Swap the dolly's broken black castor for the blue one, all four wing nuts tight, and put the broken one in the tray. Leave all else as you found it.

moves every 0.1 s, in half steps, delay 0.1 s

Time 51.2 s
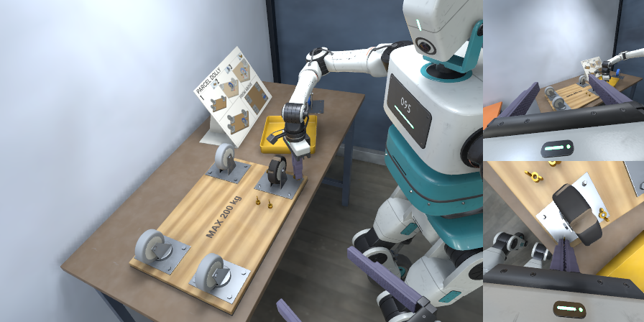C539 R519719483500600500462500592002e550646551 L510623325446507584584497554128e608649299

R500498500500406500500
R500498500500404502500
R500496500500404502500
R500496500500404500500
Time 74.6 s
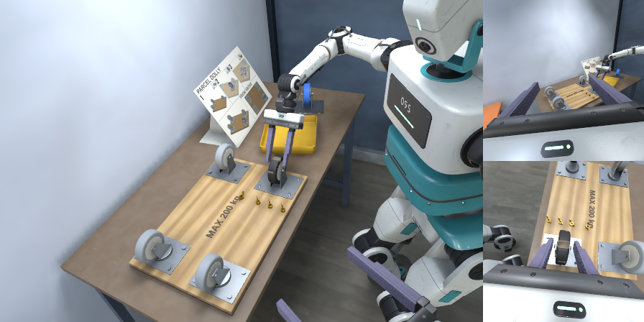C539 R500699480473583451413500549051e572636566 L510623325446507584584497554128e608649299

hold
hold
R500500500500500502460
R500500500500500502460
R500500500500500500460
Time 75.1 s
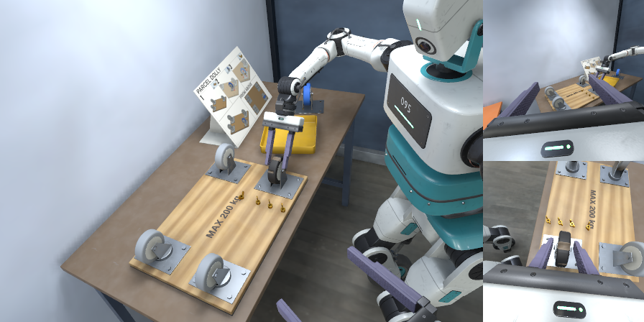C539 R500700479472583451413500550051e571637565 L510623325446507584584497554128e608649299

hold
R500498500500500500460
R500498498500500500490
R500496498500500500490
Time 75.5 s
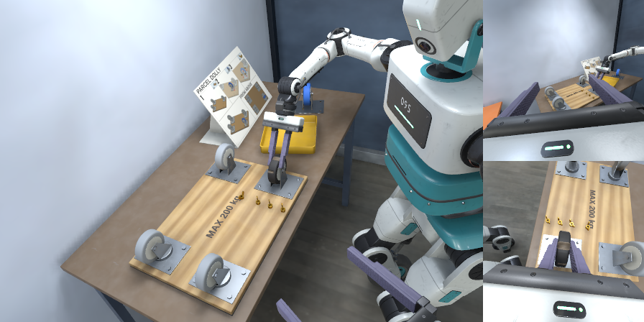C539 R500701479472583451413500550029e571637565 L510623325446507584584497554128e608649299

R500480500500500500490
R502458500
R501436504
R503428519500504502500
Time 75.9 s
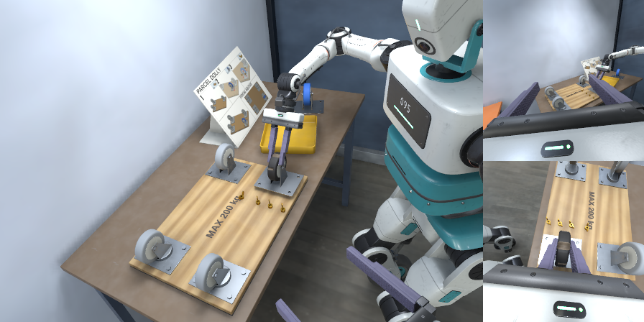C539 R500695479473583452413500550029e571636565 L510623325446507584584497554128e608649299

R508440558500516502500
R519460598498526501500
R523482619498530500500
R524494624500532500500
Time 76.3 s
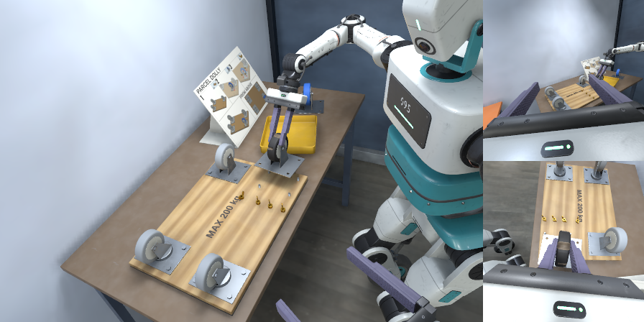C539 R503685495466583455421500561029e583628569 L510623325446507584584497554128e608649299

R524500624502532500500e604456504
R526498626502532500500e597462493
R524496626500532500500e585466489
R526500626502532499500
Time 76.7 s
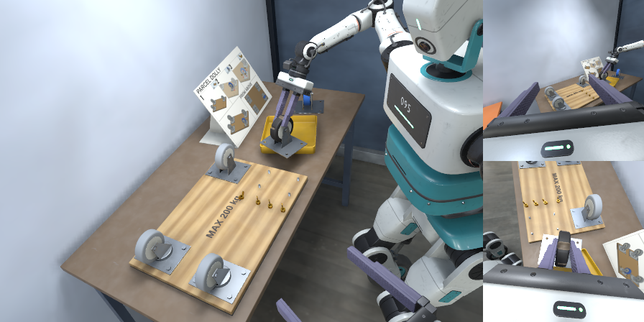C539 R509686522456583465438500579029e606617570 L510623325446507584584497554128e608649299

R524496617502532500500
R524500607500528498500
R518502591500524500500
R515506572502518500500
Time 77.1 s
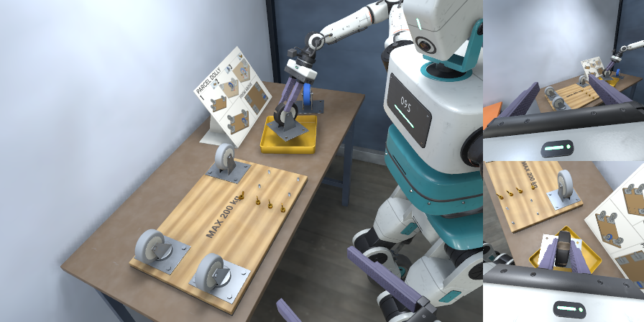C539 R515686547450583476457501590029e620612567 L510623325446507584584497554128e608648299

R511510546502512500500
R507512522500506500500
R504508509e502508500
hold
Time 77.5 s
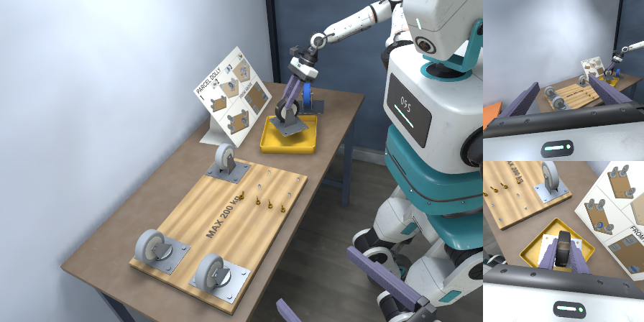C539 R517689556448583480464500593029e623610566 L510623325446507584584497554128e608648299

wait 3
R500494498
hold
R500494498
hold
hold
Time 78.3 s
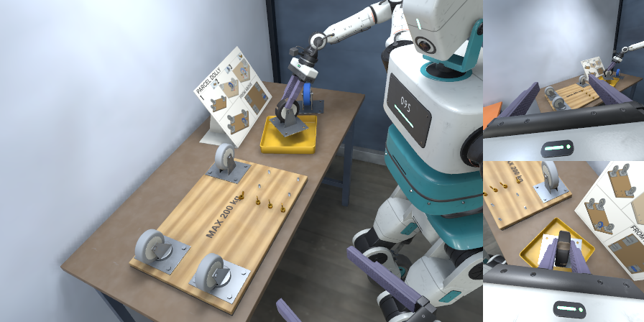C539 R516689556448583480464500593029e623611566 L510623326446507584584497554128e608648299

R502494499
R502498499
R500514498
R501532496
R501542496
R501544494
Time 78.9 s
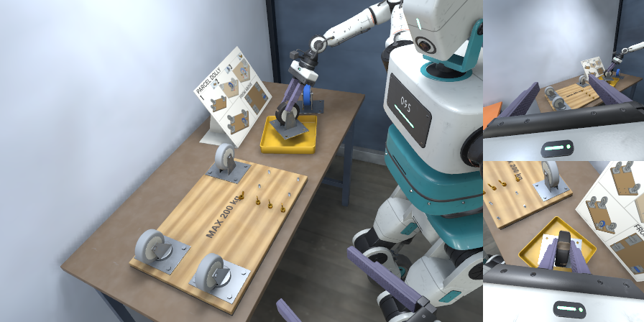C539 R516695555448583480464500593029e621612566 L510623326446507584584497554128e608648299

R501538494
R501528496
R500518498
R500510498
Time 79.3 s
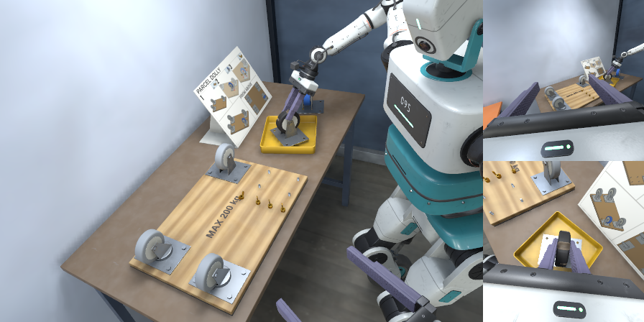C539 R516703554448583480464500593029e618613567 L510623326446507584584497554128e608648299

R500502498
R502498499
hold
hold
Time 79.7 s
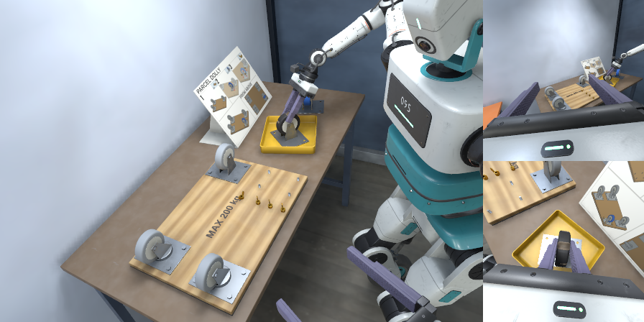C539 R516705554448583480464500593029e617613568 L510623325446507584584497554128e608648299

R500500500500500500540
R500500500500500500540
R500500500500500500540
R500500500500502500540
R502500500500500500540
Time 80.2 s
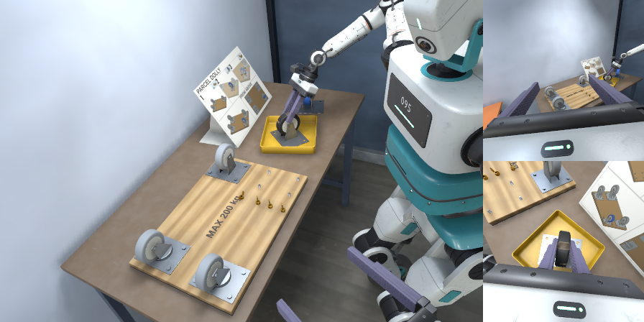C539 R516705554448583480464500593033e617613568 L510623325446507584584497554128e608648299

R502502499500500500531
hold
hold
R503484503
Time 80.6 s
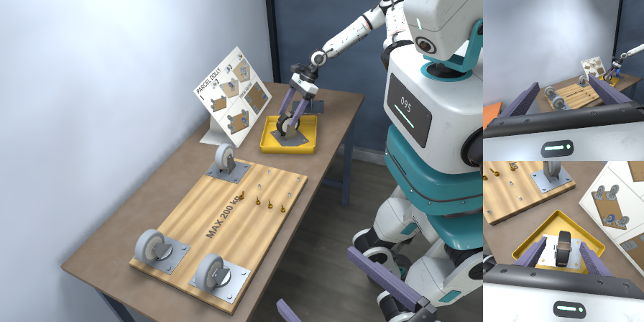C539 R516705554448583480465500594086e617613568 L510623325446507584584497554128e608648299

R511456505e529496491
R519436515500512500500
R525428531498530500500
R527438542498542500500
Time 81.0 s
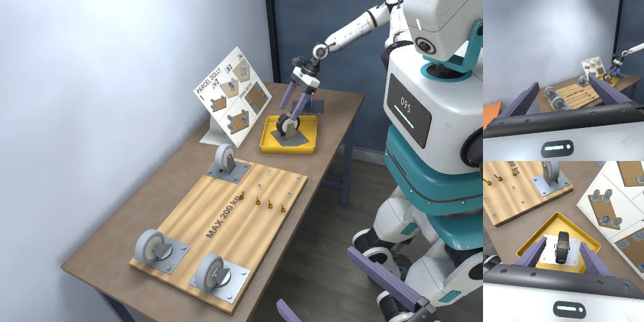C539 R518697555447583482468500595086e623611566 L510623325446507584584497554128e608649299

R524462545500550500500
R519482546500552498500e513454481
R517492546498552500500
R517498546498554500500
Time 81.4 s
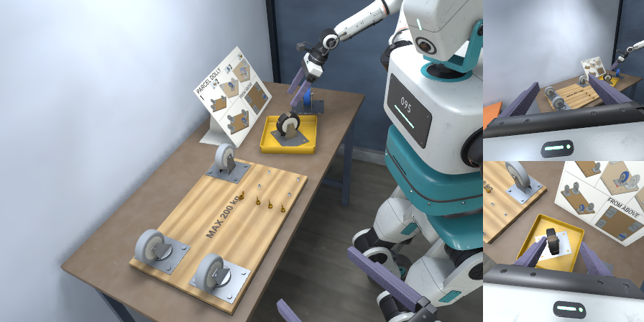C539 R524687565445583502503500600086e629600560 L510623325446507584584497554128e608648299

R520502544498554500500
R520504542498554500500
R520504544500554500500
R520504544500554500500
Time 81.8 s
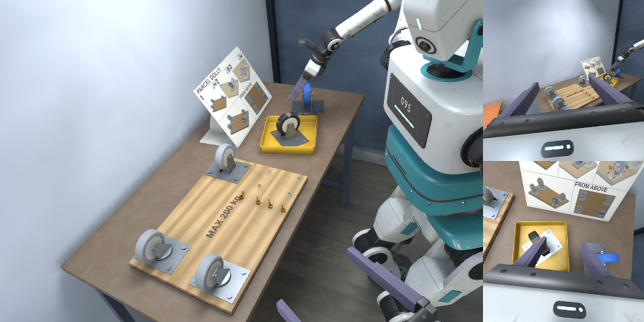C539 R528687575450584522542501591086e629597559 L510623325446507584584497554128e608648299

R520504542498554500500
R522506543499554498500
R523506541500554498500
R523506541500554500500
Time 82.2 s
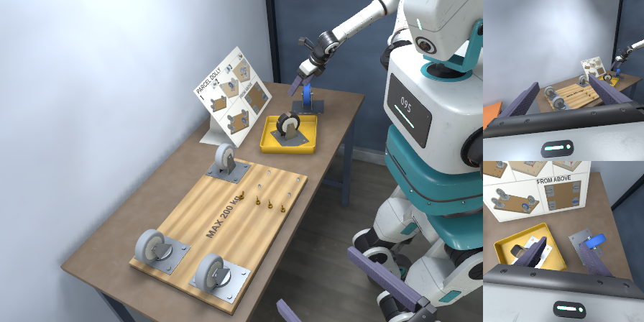C539 R533688584463584540575501566086e626600562 L510623325446507584584497554128e608648299

R523504541500554500500
R523506539499554498500
R524506537499552498500
R524506535500550498500
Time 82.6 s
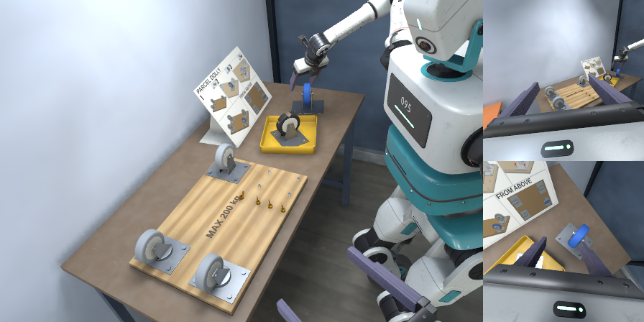C539 R538689593483584551595501531086e619604565 L510623325446507584584497554128e608648299

R523504533500548500500
R519504530500544500500
R516504525500536498500
R512502517500526498500
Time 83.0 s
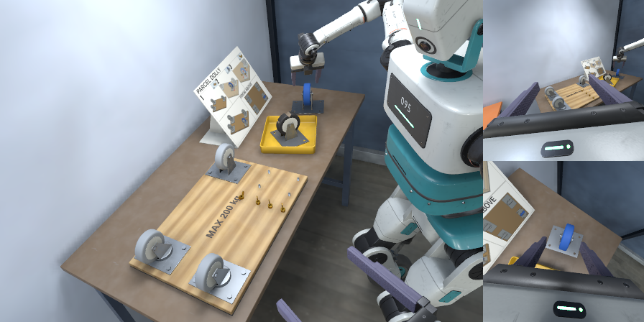C539 R543691600502585553600501494086e612608568 L510623325446507584584497554128e608648299

R510500511500518500500
R506500508500512500500
hold
hold
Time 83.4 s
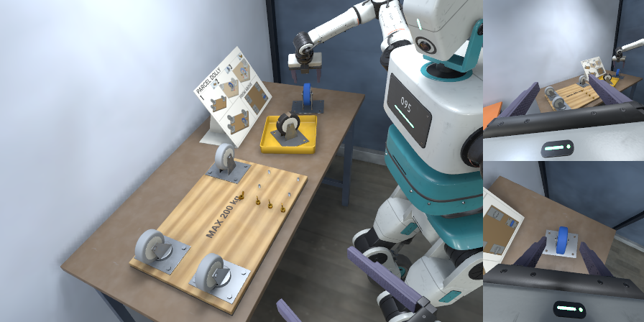C539 R546691603511585552598500479086e609610569 L510623325446507584584497554128e608648299

hold
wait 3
R500502502
hold
hold
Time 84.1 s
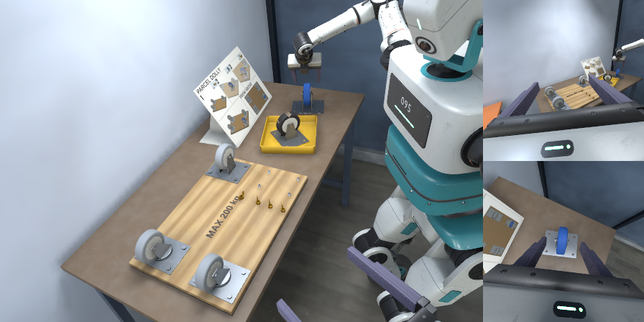C539 R545691603511585552598500479086e609610569 L510623325446507584584497554128e608648299

hold
R503522513500500500470
R503546528e495510503
R502556533500498500500e491516504
R500552531
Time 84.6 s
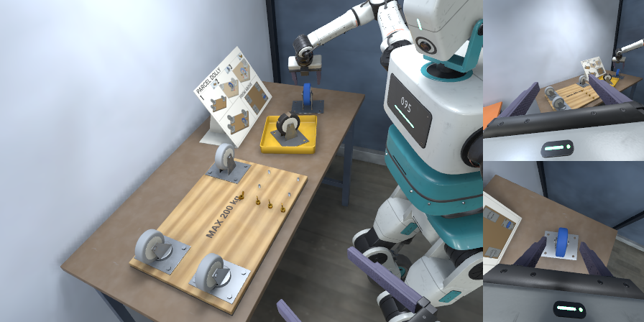C539 R546696606511585552598500479078e608611569 L510623325446507584584497554128e608649299

R502542523
R502528517
R502514509
hold
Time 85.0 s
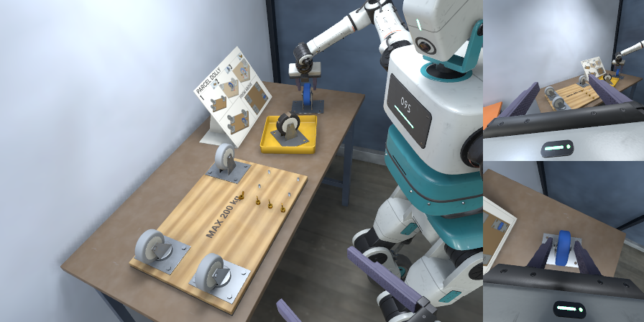C539 R546705612511585552598500479056e605614570 L510623325446507584584497554128e608649299

hold
R500500500500500500460
R500500500500500500460
R500500500500500500460
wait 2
